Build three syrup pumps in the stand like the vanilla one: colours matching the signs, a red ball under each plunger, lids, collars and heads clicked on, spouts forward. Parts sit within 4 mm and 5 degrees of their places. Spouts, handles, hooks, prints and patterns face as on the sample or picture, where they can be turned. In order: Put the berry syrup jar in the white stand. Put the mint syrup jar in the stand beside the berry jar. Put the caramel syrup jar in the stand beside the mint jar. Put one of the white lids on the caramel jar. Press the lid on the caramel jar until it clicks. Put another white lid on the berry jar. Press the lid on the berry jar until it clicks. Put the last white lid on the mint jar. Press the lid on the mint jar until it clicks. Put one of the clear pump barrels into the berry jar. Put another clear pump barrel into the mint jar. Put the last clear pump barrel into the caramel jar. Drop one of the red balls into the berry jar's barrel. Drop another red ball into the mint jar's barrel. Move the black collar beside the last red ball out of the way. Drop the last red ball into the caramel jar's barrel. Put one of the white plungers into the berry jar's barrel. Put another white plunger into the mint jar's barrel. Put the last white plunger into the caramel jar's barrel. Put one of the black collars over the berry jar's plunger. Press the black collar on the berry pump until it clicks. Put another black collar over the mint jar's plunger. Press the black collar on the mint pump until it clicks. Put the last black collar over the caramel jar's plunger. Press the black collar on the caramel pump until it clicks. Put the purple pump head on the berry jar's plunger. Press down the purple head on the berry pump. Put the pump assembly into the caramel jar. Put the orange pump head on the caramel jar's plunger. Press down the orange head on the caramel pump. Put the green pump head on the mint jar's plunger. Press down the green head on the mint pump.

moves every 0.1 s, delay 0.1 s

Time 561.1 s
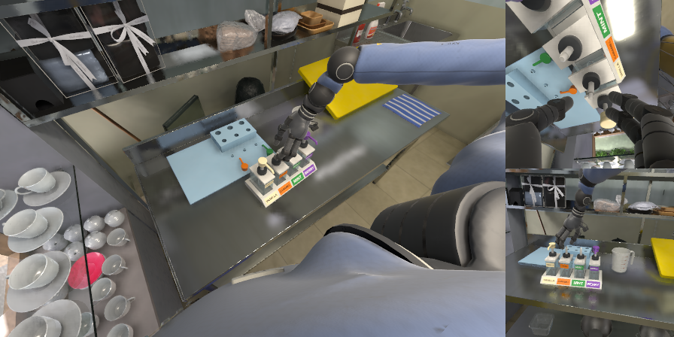C554 R524644388459591495511500401057t500460676i515541678m485539678e657543352 E476553

R472476509502493497500e474481527
R466484511504489496500e468482533
R465489512507486495500e462481535
R467496510507484494500e458482535
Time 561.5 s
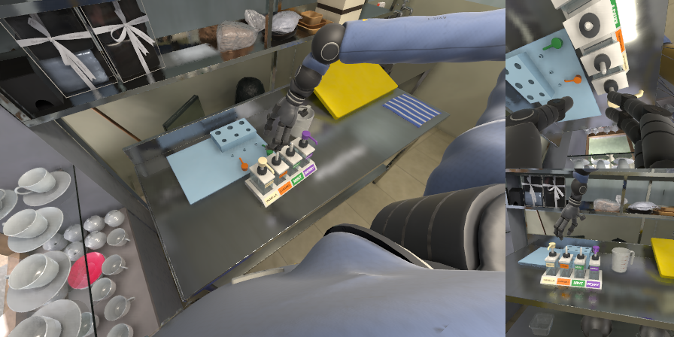C554 R514636391463593494521502402057t500460676i515540678m485539678e647535362 E476553

R467499510507483494500e455483534
R468505509507483494500e454486532
R471512508506483494500e456491529
R475518507506483494500e457496526
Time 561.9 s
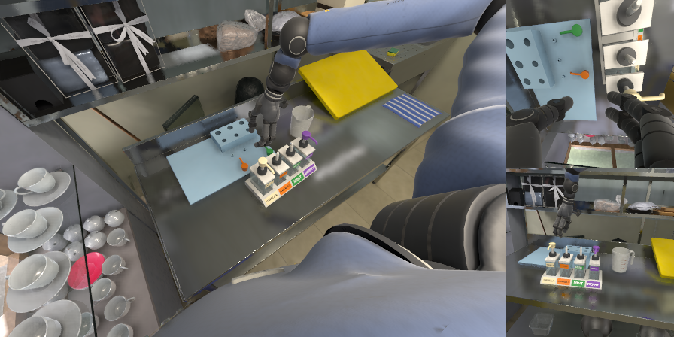C554 R500637396473596496546509412057t500460676i515540678m485539678e628528377 E476553

R478524507506483494500e461499523
R482527505505483494500e462503521
R486529503505483494500e466504518
R490531501504483494500
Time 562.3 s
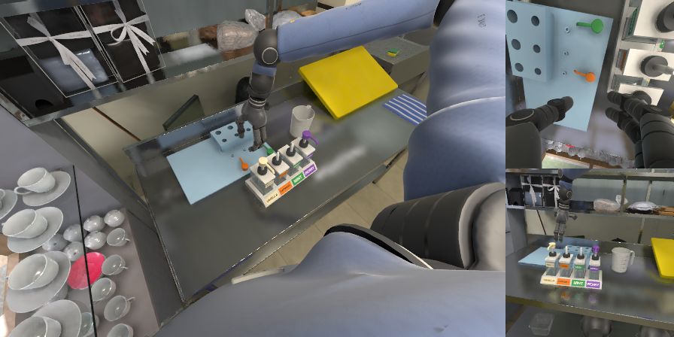C554 R492648399483598497568510427057t500460676i515540678m485539678e610526387 E476553

R491532501504483494500
R493532501504483494500
R494532500503483494500
R496533499503483494500e466511512
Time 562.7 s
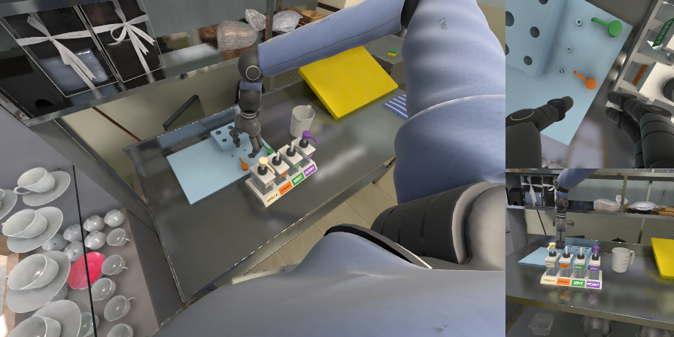C554 R489661400492600498585506447057t500460676i515540678m485539678e596529394 E476553

R496534499502484494500e468510511
R497535499502488495500
R498535499501492497500
R499526499
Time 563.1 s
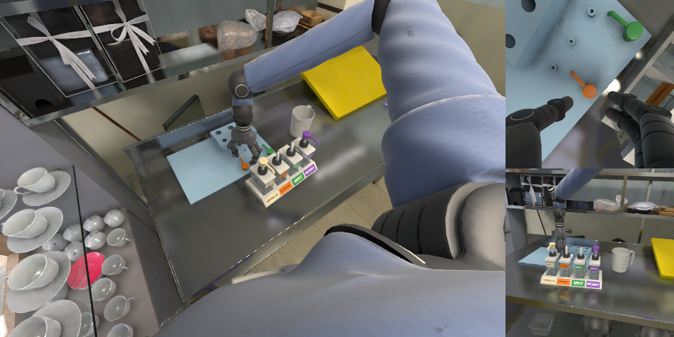C554 R488677400500600500594500465057t500460676i515540678m485539678e583533398 E476553

R500515499
R500506498
R500501498
hold
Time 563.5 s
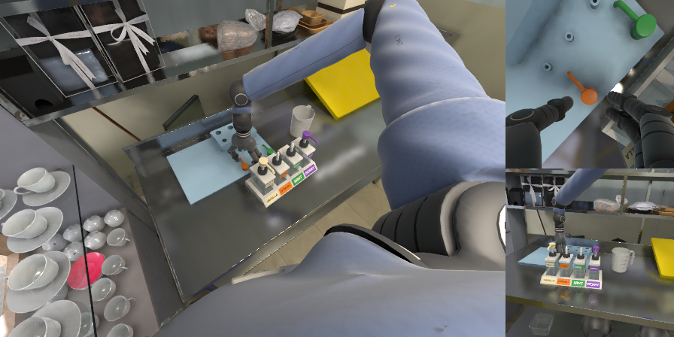C554 R488683400500600500594500467057t500460676i515540678m485539678e580539399 E476553

hold
hold
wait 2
R499504500t500504500i500495500m500495500
R498509500
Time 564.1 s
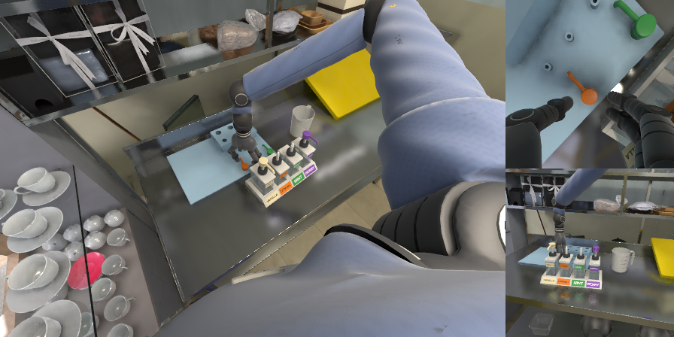C554 R488683400500600500594500467057t500460676i515539678m485539678e580539399 E476553

R498514500500499500500t500504500i500495500
R498515500t500504500i500495500m500495500e499519501
R499513499t500504500i500495500m500495500e504522500
R500508499501500500500t500504500i500495500
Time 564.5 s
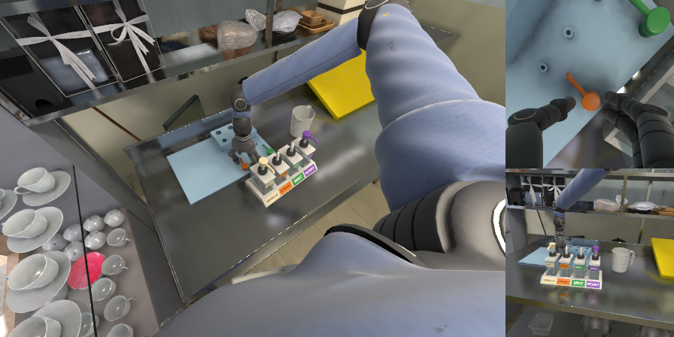C554 R488689401500600500595500468046t500465676i515533678m485533678e579543400 E476553

R500504499t500504500i500495500m500495500
R500501499t500504500i500495500m500496500
R500501498t500504500i500495500m500496500
Rt500504500i500495500m500496500
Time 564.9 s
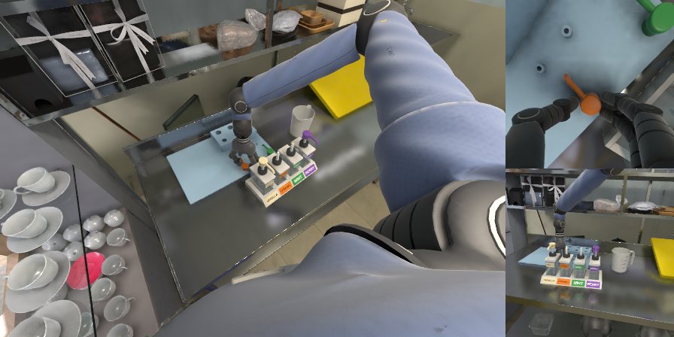C554 R488691401500600500595500468035t500470676i515527678m485528678e579547400 E476553

Rt500504500i500495500m500496500
R499499499t500504500i500495500m500496500
Rt500499500i500499500m500499500
Rt500502499i500498499m500499499
Rt500506498i500496498m500497499
R500496499t500509498i500494498m500495499e505505499
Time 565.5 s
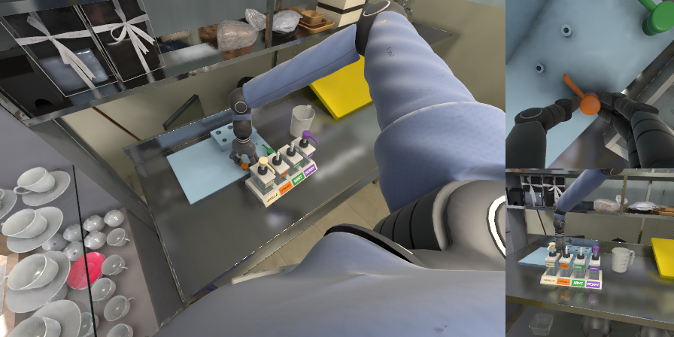C554 R488692401500600500595500468030t500472677i515523679m485525678e579547400 E476553

R500491499t500508498m500495499e504501499
R500481498i500494498
R499470498i500493498m500494498
R500458497
